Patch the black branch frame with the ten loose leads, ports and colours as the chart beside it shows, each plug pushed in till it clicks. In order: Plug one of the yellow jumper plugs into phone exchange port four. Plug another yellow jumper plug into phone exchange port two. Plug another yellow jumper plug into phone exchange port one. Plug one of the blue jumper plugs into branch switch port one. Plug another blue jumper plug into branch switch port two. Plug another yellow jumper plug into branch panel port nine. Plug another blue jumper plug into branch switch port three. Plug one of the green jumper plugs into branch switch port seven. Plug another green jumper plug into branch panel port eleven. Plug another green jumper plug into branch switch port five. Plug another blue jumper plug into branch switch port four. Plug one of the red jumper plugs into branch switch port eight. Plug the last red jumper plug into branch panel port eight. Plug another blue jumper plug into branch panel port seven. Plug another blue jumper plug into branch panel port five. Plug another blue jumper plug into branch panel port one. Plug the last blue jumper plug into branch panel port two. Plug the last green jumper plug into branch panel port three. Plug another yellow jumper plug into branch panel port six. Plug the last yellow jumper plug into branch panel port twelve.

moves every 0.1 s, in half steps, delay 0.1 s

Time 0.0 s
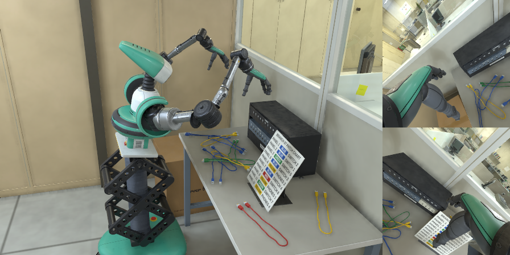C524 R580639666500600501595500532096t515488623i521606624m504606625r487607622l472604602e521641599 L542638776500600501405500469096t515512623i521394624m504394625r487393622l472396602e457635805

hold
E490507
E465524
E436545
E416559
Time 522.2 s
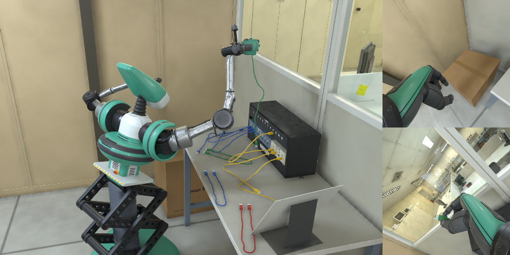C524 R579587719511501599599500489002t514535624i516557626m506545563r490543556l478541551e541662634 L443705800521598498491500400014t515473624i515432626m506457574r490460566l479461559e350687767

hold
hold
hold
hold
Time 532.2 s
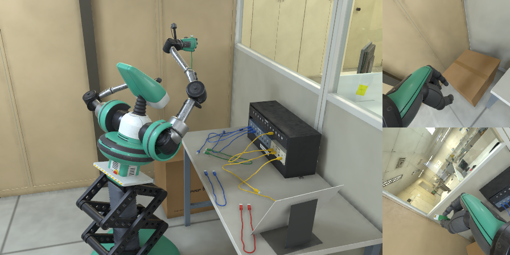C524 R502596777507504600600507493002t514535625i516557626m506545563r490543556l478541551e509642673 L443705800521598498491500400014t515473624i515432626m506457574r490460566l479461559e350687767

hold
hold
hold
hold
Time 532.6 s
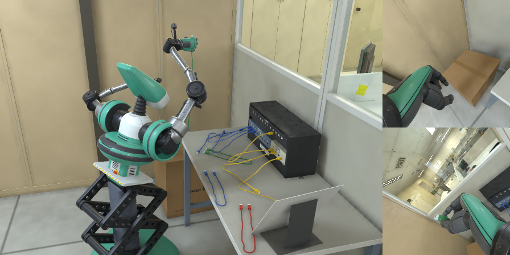C524 R502596777507504600600507493002t514535625i516557626m506545563r490543556l478541551e509642673 L443705800521598498491500400014t515473624i515432626m506457574r490460566l479461559e350687767

hold
Rt503526490
hold
hold
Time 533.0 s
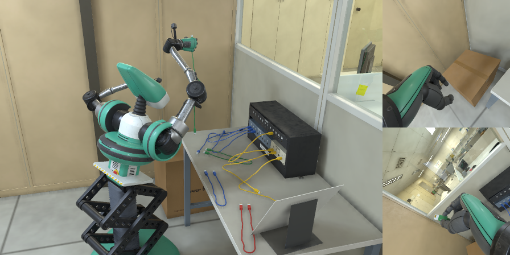C524 R502596777507504600600507493002t514535624i516557626m506545563r490543556l478541551e509642673 L443705800521598498491500400014t515473624i515432626m506457574r490460566l479461559e350687767

hold
hold
hold
hold
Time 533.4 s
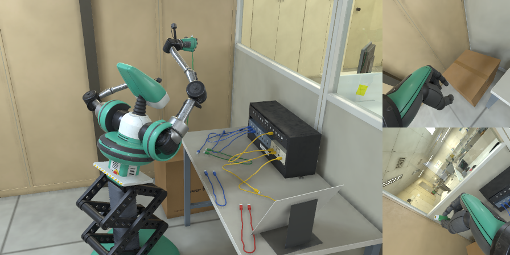C524 R502596777507504600600507493001t513535624i516557626m506545563r490543556l478541551e509642673 L443705800521598498491500400014t515473624i515432626m506457574r490460566l479461559e350687767

hold
Rt506526490
hold
hold
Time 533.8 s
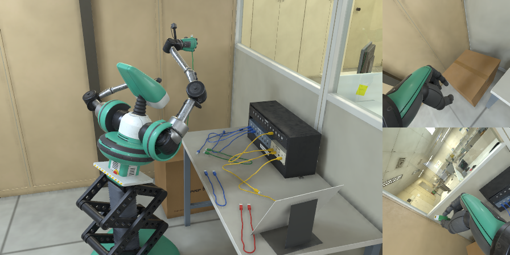C524 R502596777507504600600507493001t513535624i516557626m506545563r490543556l478541551e509642672 L443705800521598498491500400014t515473624i515432626m506457574r490460566l479461559e350687767

hold
hold
hold
hold
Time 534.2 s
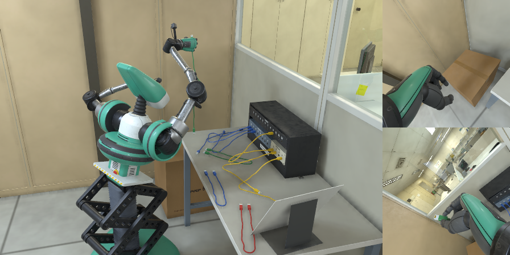C524 R502596777507504600600507493001t513535625i516557626m506545563r490543556l478541551e509642672 L443705800521598498491500400014t515473624i515432626m506457574r490460566l479461559e350687767

hold
hold
hold
hold
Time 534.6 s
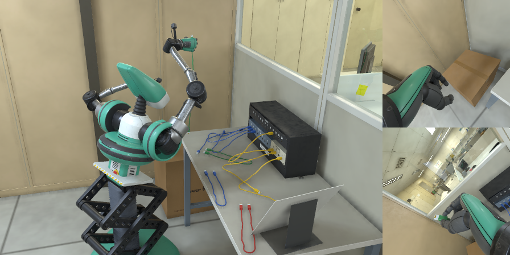C524 R502596777507504600600507493001t513535625i516557626m506545563r490543556l478541551e509642672 L443705800521598498491500400014t515473624i515432626m506457574r490460566l479461559e350687767

hold
hold
hold
hold
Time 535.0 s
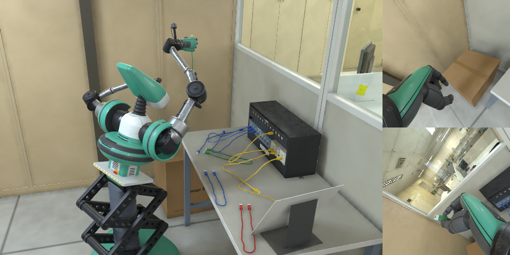C524 R502596777507504600600507493001t513535625i516557626m506545563r490543556l478541551e509642672 L443705800521598498491500400014t515473624i515432626m506457574r490460566l479461559e350687767

hold
R501512499501500501500
R503528497500500503500
R506536497
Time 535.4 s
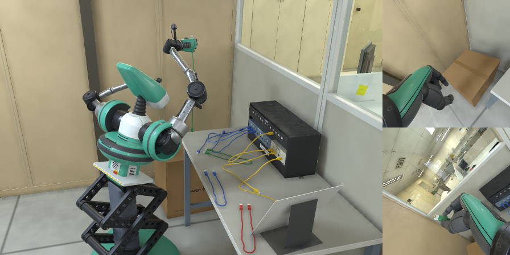C524 R502598776507504600599507493001t513535625i516557626m506545563r490543556l478541551e510643672 L443705800521598498491500400014t515473624i515432626m506457574r490460566l479461559e350687767

R507534496
R508528492
R511524483496502501500
R518530467493506501500
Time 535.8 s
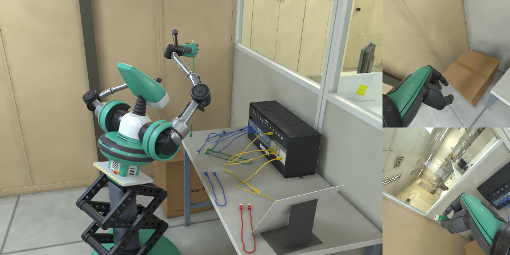C524 R503605775507504600599508493001t513535625i516557626m506545563r490543556l478541551e515646671 L443705800521598498491500400014t515473624i515432626m506457574r490460566l479461559e350687767

R528542455490508501500
R538556442487510501500
R544564436484512501500
R545570432483514503500
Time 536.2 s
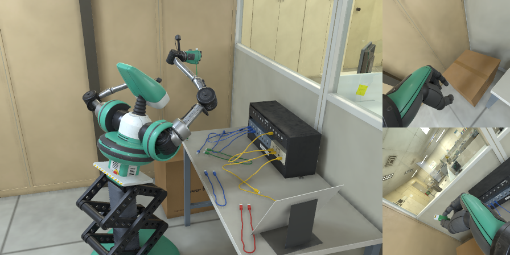C524 R510615765513512598599508486001t514535625i516557626m506545563r490543556l478541551e522648665 L443705800521598498491500400014t515473624i515432626m506457574r490460566l479461559e350687767

R544574433483514503500
R542580435483512503500
R541586439484512504500
R542592441486512503500e532522439
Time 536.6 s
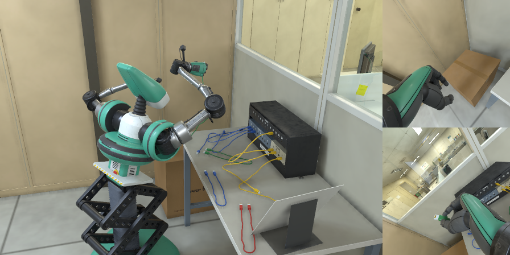C524 R519631751521523595597507477001t514535625i516557626m506545563r490543556l478541551e532654655 L443705800521598498491500400014t515473624i515432626m506457574r490460566l479461559e350687767

R541596442486512503500e528520438
R540598441486510506500e528530441
R537596441486510506500
R538600442484512504500
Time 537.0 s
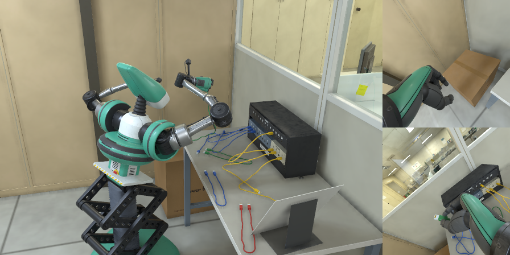C524 R528651739528531591595507468001t514535625i516557626m506545563r490543556l478541551e538660642 L443705800521598498491500400014t515473624i515432626m506457574r490460566l479461559e350687767

R541596445484512504500
R547594450486516506500
R554588455486522509500e507518459
R564584462484528510500e501504470
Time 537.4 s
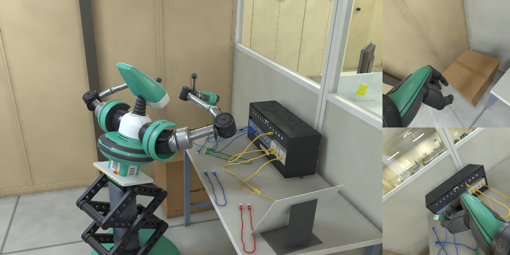C524 R537671728536541584591507458001t514535625i516557626m506545563r490543556l478541551e543669632 L443705800521598498491500400014t515473624i515432626m506457574r490460566l479461559e350687767

R574578472483534514500e496488487
R582578480482542516500t506526489i504475489e493476507
R586574484482544516500e490470521
R589574484482546516500e487464530
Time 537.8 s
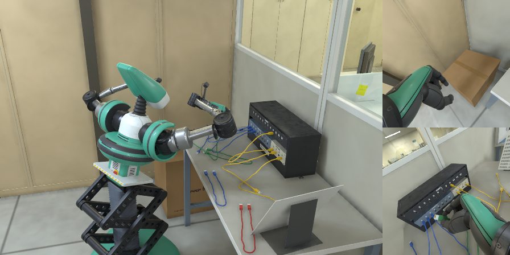C524 R554689722551554567576508436001t514535624i517557626m506545563r490543556l478541551e542667629 L443705800521598498491500400014t515473624i515432626m506457574r490460566l479461559e350687767

R590570483483546517500e487470538
R590570483483546517500e494494551
R590572486482544516500
R583572490483540514500
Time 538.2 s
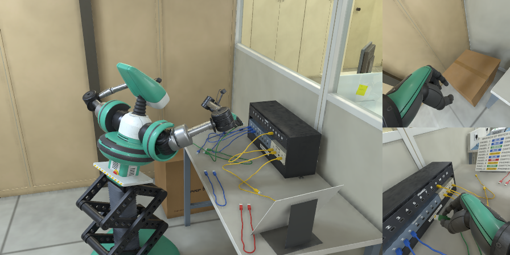C524 R573704717561568541550507414001t514536624i517558626m506545563r490543556l478541551e541663636 L443705800521598498491500400014t515473624i515432626m506457574r490460566l479461559e350687767

R576572494486536514500
R566566498490530513500
R557560503493524510500
R545554506496520507500
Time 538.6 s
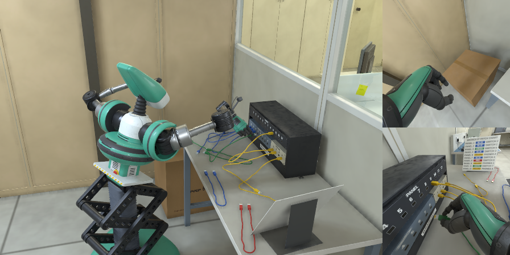C524 R589719716561577519527502404001t514536624i517558626m506545563r490543556l478541551e541669648 L443705800521598498491500400014t515473624i515432626m506457574r490460566l479461559e350687767

R537546508497514506500
R524532507499508504500
R516520504500506503500
R506508503
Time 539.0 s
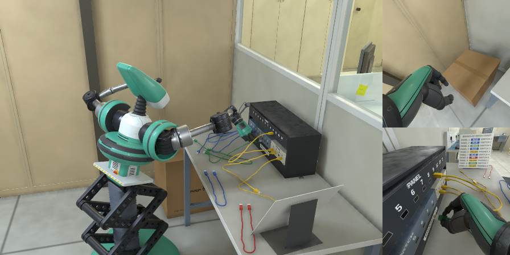C524 R595728717560579512518501402001t514536624i517558626m506545563r490543556l478541551e540676657 L443705800521598498491500400014t515473624i515432626m506457574r490460566l479461559e350687767

Rt506524490i503473488
hold
hold
R500500500
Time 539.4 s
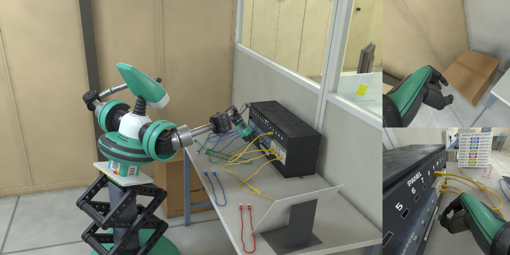C524 R596729717560580511517501401001t516535624i517558626m506545563r490543556l478541551e540677658 L443705800521598498491500400014t515473624i515432626m506457574r490460566l479461559e350687767

hold
hold
hold
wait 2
R504496499497500500500
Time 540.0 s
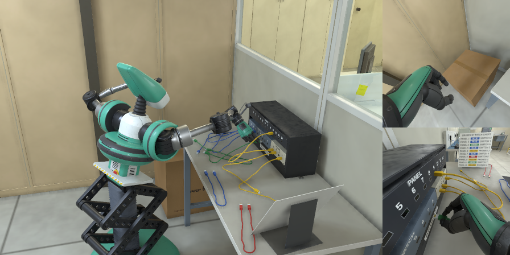C524 R596729717560580511517501401001t516535624i517558626m506545563r490543556l478541551e540677658 L443705800521598498491500400014t515473624i515432626m506457574r490460566l479461559e350687767

R508496497493498499500
R510496496490498499500
R510496496490498499500
R511496497
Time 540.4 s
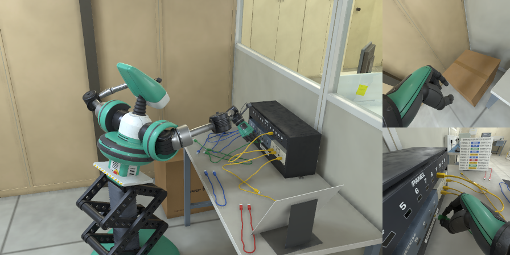C524 R598728716560580508518496402001t516535624i517558626m506545563r490543556l478541551e539677659 L443705800521598498491500400014t515473624i515432626m506457574r490460566l479461559e350687767

R511498500t503524490
R510500501
R508500503
R508500503
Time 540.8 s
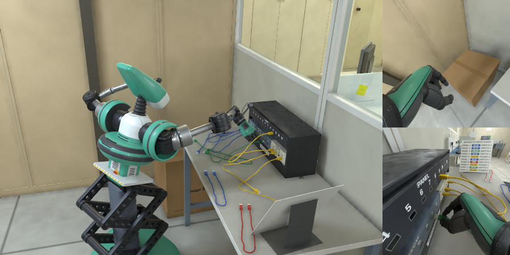C524 R600728716560580507518495402001t516535624i517558626m506545563r490543556l478541551e539677660 L443705800521598498491500400014t515473624i515432626m506457574r490460566l479461559e350687767

R508498503
R510498501
R510498501
hold
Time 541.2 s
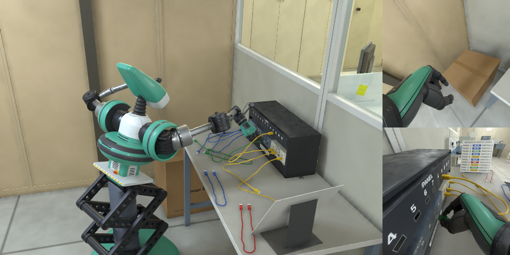C524 R602728717560580507518495402001t515535624i517558626m506545563r490543556l478541551e538678662 L443705800521598498491500400014t515473624i515432626m506457574r490460566l479461559e350687767

hold
hold
R511504506503504500500t505527488i505469484
R518504507506508500500t506530486i506466482
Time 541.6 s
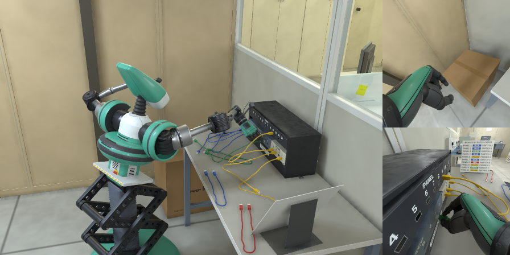C524 R602728717560580507518495402001t514536624i517558627m506545563r490543556l478541551e538678662 L443705800521598498491500400014t515473624i515432626m506457574r490460566l479461559e350687767

R521504510508510500500t506531486
R524502510508510500500
R527504510507508499500
R527506510507506499500t507530486
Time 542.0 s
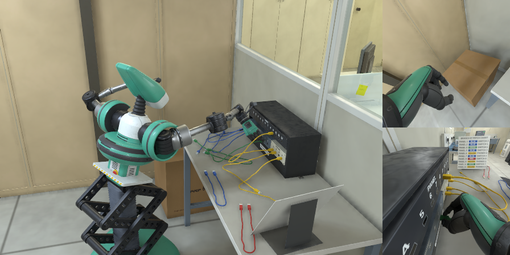C524 R604728718560580506510500401000t510537623i515559627m506545563r490543556l478541551e536680666 L442705800521598498491500400014t515473624i515432626m506457574r490460566l479461559e350687767

R527508510506506500500
R525508508504504499500
hold
hold
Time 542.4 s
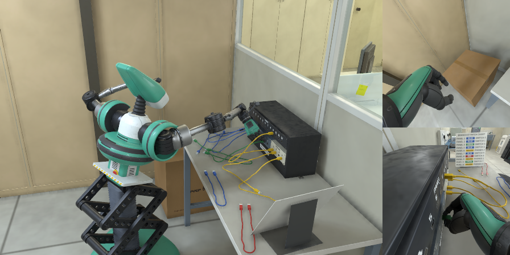C524 R606728719560580505506502400000t506540622i515561627m506545563r490543556l478541551e534682670 L442705800521598498491500400014t515473624i515432626m506457574r490460566l479461559e350687767

hold
hold
R506508503t506514495i503480493
R499508501t500499500i500499500
R499508501i500501500
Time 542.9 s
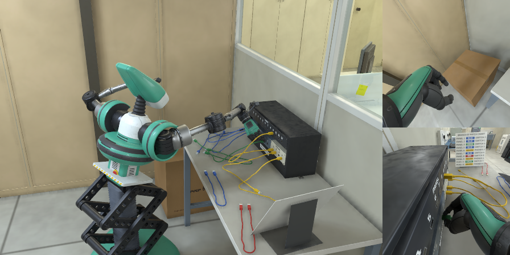C524 R606728719561579506506503400000t506540622i515561627m506545563r490543556l478541551e534682670 L443705800521598498491500400014t515473624i515432626m506457574r490460566l479461559e350687767

Rt500499500i500501500
Rt500498500i500501499
Rt500497500i500501499
Rt503492501i499505498m500498503r500499504l500500502
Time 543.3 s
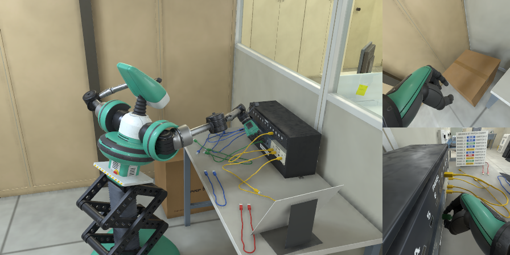C524 R606729719561579506507503400002t506538622i515564627m506545563r490543556l478541551e535682669 L443705800521598498491500400014t515473624i515432626m506457574r490460566l479461559e350687767

Rt506493502i500503498m500498505l500499503
Rt507496502i500499499m500499508r500498507l501498506
Rt505496501i500499500
Rt504497501m500500504r500500503l500500503
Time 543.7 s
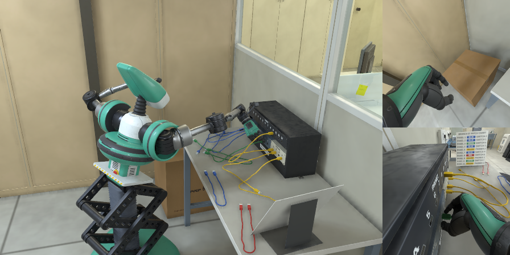C524 R606729719561579506507503400009t511531624i515567625m506543569r490541562l479540556e535682669 L443705800521598498491500400014t515473624i515432626m506457574r490460566l479461559e350687767

R501498499t504496501m500500502r500500502l500500502
Rt505496501i500499500m500500502r500500502l500500502
Rt506496501m500500502
Rr500500502
Rt507496501m500501502
R499494499
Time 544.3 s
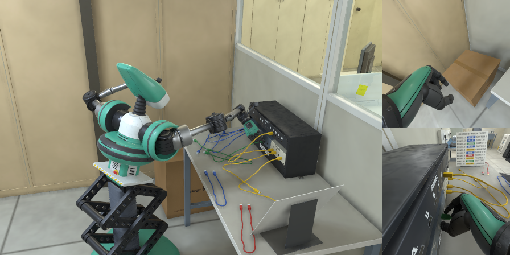C524 R605729719560579506507503400010t512529624i515566625m507543573r490541566l479539559e535682668 L443705800521598498491500400014t515473624i515432626m506457574r490460566l479461559e350687767

R493486499t508495501
R482476499501498501500
R469468500501496501500
R451468507500486500500t500500501
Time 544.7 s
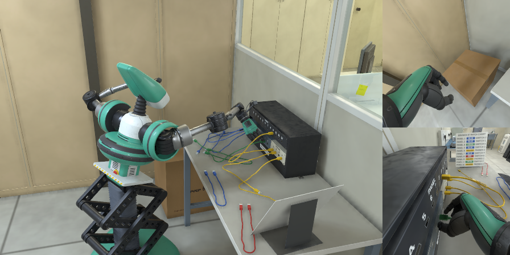C524 R603726719560580507508503400015t519525625i515566625m507544575r490541566l479539559e536680667 L443705800521598498491500400014t515473624i515432626m506457574r490460566l479461559e350687767

R432476514499474499500t496501500i500501500
R415488523499460499500
R405500530500450500500t497501499
R401510537499442501500
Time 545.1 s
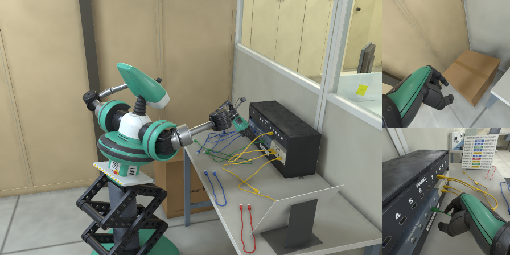C524 R588722723558579520530502404014t516526625i515567625m507544575r490541566l479539559e539673658 L443705800521598498491500400014t515473624i515432626m506457574r490460566l479461559e350687767

R400514541499438501500
R398514540497438500500e503482475
R398514540499438499500e501484479
R400514541500438500500e501488484
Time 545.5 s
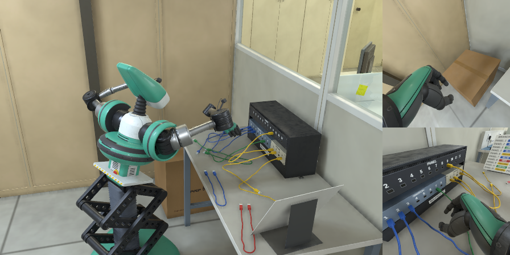C524 R567724732545579542567501426014t516526624i515567625m507544575r490541566l479539559e540669651 L443705800521598498491500400014t515473624i515432626m506457574r490460566l479461559e350687767

R402514541500438500500
R402514541500438500500
R404512543500438500500
R402512541500438500500
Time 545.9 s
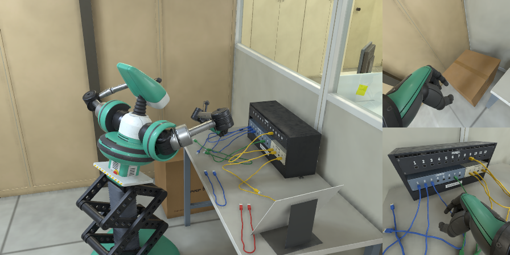C524 R545727742524579557593500462014t516526624i515567625m507544575r490541566l479539559e540668648 L443705800521598498491500400014t515473624i515432626m506457574r490460566l479461559e350687767

R402514544501438499500
R402514544501438499500e497500508
R402514547501436499500
R404512545501436499500
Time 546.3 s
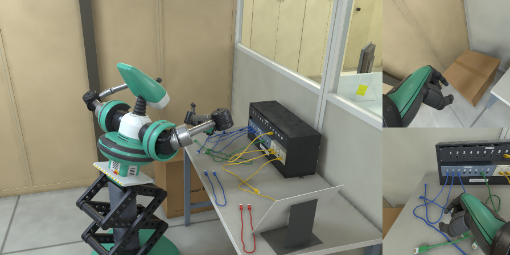C524 R524730751498578562600498505014t516526624i515567625m507544575r490541566l479539559e540668649 L443705800521598498491500400014t515473624i515432626m506457574r490460566l479461559e350687767

R404514545501438499500
R410512543501442499500
R421510540500450500500e493502524
R441506531500462500500e492500523
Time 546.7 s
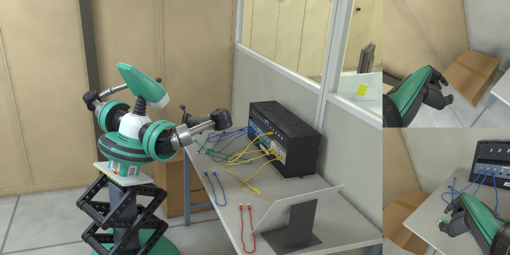C524 R503733760474578556589497546014t516526624i515567625m507544575r490541566l479539559e540670653 L443705800521598498491500400014t515473624i515432626m506457574r490460566l479461559e350687767

R462504521501474501500e494500514
R482502510501486501500e499506507
R494500503e500500500
Re501502499
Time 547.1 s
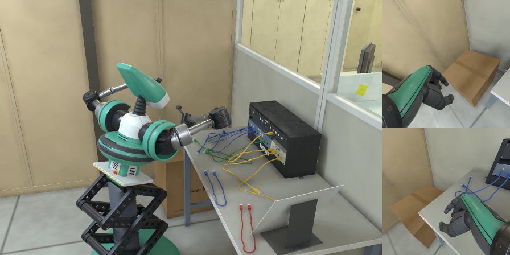C524 R496734763465578551580497560014t516526624i515567625m507544575r490541566l479539559e538669656 L443705800521598498491500400014t515473624i515432626m506457574r490460566l479461559e350687767

hold
R499504499500500500500
B501500493
R501500501 B502501478
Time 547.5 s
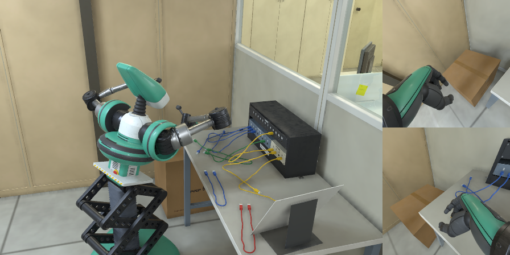C524 R496733763465578551580497560014t516526624i515567625m507544575r490541566l479539559e538670656 L443705800521598498491500400014t515473624i515432626m506457574r490460566l479461559e350687767

B503502460
B503502450
B504502450
B503502461
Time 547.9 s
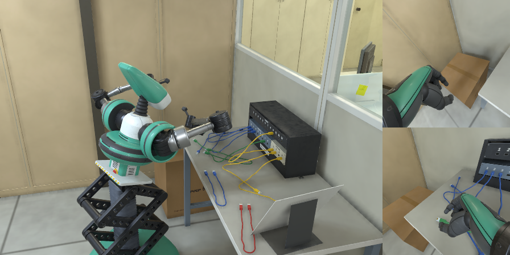C524 R509734755471578555586497551014t515526624i515567625m507544575r490541566l479539559e538670646 L460705798521598495479500402014t515473624i515432626m506457574r490460566l479461559e362687774

B501501479
hold
hold
hold
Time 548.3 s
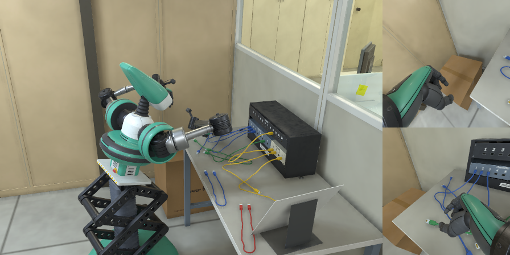C524 R514734750474578557589497546014t516526624i515567625m507544575r490541566l479539559e538670638 L468705796520598494474500403014t515473624i515432626m506457574r490460566l479461559e371687779

hold
R499506504
R495512507
R493520510
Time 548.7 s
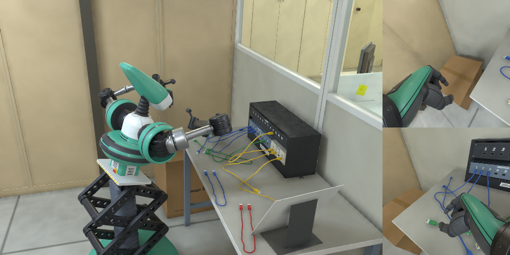C524 R514734751474578557589497546014t515526624i515567625m507544575r490541566l479539559e538670638 L468705796520598494474500403014t515473624i515432626m506457574r490460566l479461559e371687779

R494524513
R494522513
R495516511
hold
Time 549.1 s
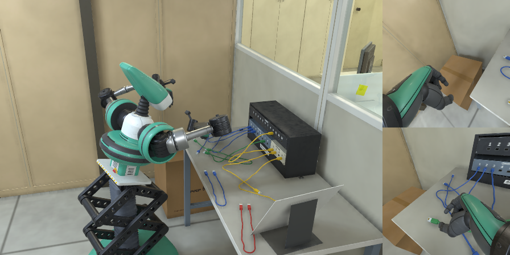C524 R512739753474578557589497546014t515526624i515567625m507544575r490541566l479539559e538673642 L468705796520598494474500403014t515473624i515432626m506457574r490460566l479461559e371687779

R499502502
R500500500498500499500
hold
hold
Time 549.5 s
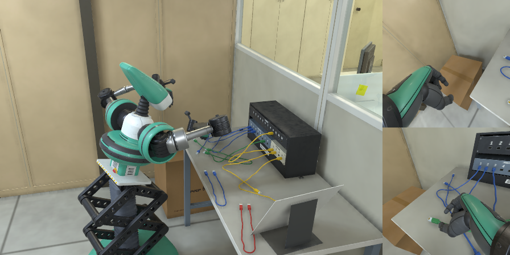C524 R512740754474579556589497546014t516526624i515567625m507544575r490541566l479539559e538674643 L468705796520598494474500403014t515473624i515432626m506457574r490460566l479461559e371687779

hold
hold
hold
R500498497
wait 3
R497506508502500501500
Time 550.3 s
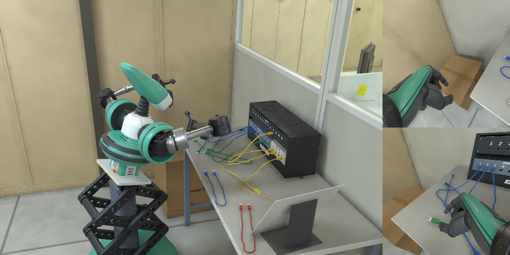C524 R512740754474579556589497546014t515526624i515567625m507544575r490541566l479539559e538674643 L468705796520598494474500403014t515473624i515432626m506457574r490460566l479461559e371687779

R494514515
R490524525503498502500
R488532531504496501500t500503500i500497500
R489536526504498501500t499505500i500495500
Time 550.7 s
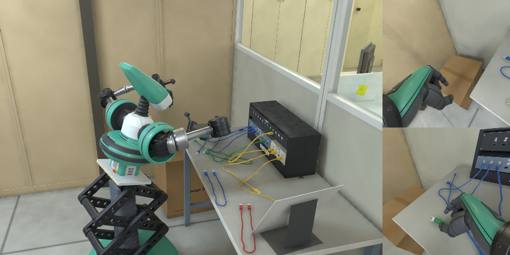C524 R511743757473577557588497547014t516526624i515567625m507544575r490541566l479539559e537676646 L468705796520598494474500403014t515473624i515432626m506457574r490460566l479461559e371687779

R492534519i500495500
R495526511t500504500i501495500
R495518507t500504500i501495500e496506512
R498508503t500504500i500495500
